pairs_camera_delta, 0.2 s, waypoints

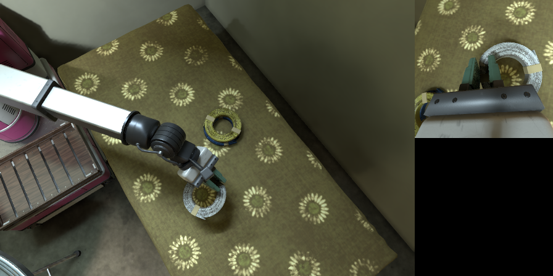R 25 123 716, 67 64 39, -57 77 -28, 19. Camera 1571, 1 -33 -94

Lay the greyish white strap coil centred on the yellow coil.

position x=+12 y=-55 z=+7 rotation rx=+0.0 ry=-1.2 rz=-3.3 grip=-4
